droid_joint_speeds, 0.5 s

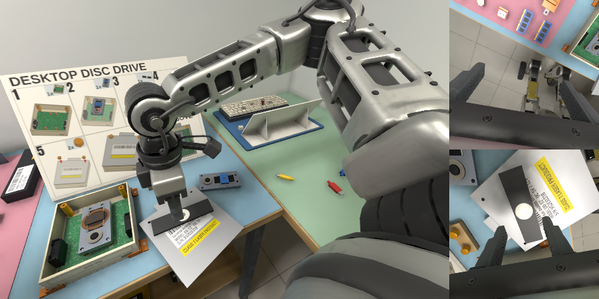R joints 114 39 -115 122 -78 73 5, 357 -132 67, 0 0 -100, -95 31 0, 53. L joints -21 134 42 107 132 -89 41, 371 253 257, 0 0 -100, 0 -100 0, 110. Torso joints 308. Head -40 38. Camera 106 -56 394, 60 -51 -62, -64 -77 0

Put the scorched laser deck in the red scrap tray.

[0.01, -0.64, -0.02, -0.66, 0.29, -0.08, 1.50, 0.38, 0.00, 0.00, 0.00, 0.00, 0.00, 0.00, 0.00, 0.00, -0.002, 0.00, 0.00]
